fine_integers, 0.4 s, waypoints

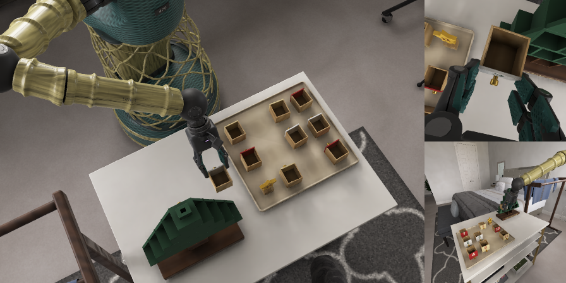R 758 -215 194, 43 -9 -90, -21 -98 -1, 53. Base. Camera 1206 -472 1491, -36 21 -91, 62 78 -6
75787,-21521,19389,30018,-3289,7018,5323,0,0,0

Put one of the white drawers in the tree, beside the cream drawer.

71422,-36740,22980,30084,-2891,6994,4848,0,0,0
